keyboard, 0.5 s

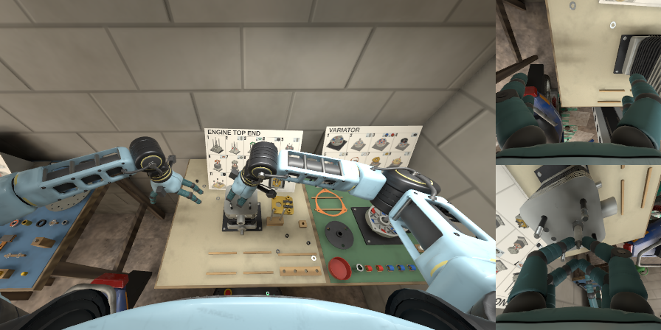R -38 500 266, -34 94 10, -35 -3 -94, 6, tips 18 -11 130, 19 12 131, -19 5 128, -19 -6 128. L -245 522 269, 0 100 -1, 100 0 0, 112, tips 19 77 124, 19 -77 124, -19 -77 124, -19 77 125. Base. Head 0 52. Camera 1526, 0 79 62, 100 0 0

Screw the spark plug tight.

R> d10 r1 w6 e45 x6 thumb 0 -8 5 index 0 11 7 middle 0 7 4 ring 0 -7 5
